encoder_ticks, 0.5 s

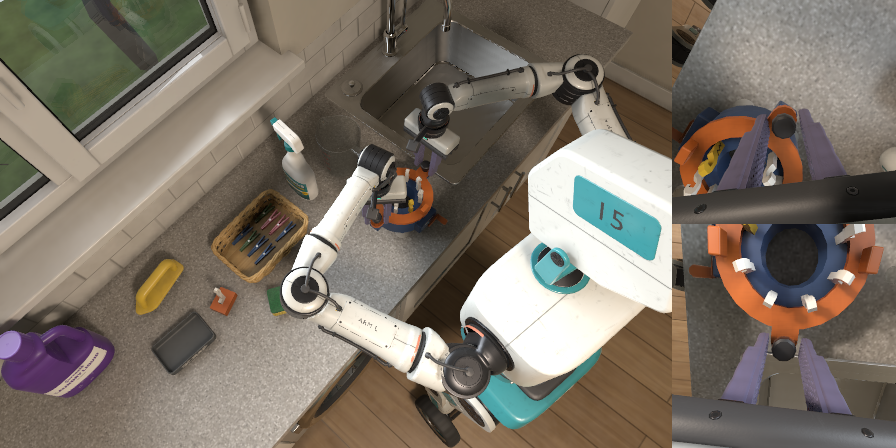R joints 105 23 -96 89 104 -90 146, 479 -83 111, 0 0 -100, 99 14 0, 35. L joints 105 31 -95 100 -77 91 -147, 443 111 110, 0 0 -100, 59 81 0, 35. Torso joints 378. Base. Camera 39 439 1211, 37 -20 -91, -60 -79 -8
3241,2312,954,3056,3227,1019,3713,35,3243,2399,969,3187,1175,3080,373,35,378,0,0,2048

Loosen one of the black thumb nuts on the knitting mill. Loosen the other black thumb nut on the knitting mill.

3239,2312,954,3057,3225,1021,3711,35,3244,2399,968,3188,1175,3079,375,35,378,0,0,2048
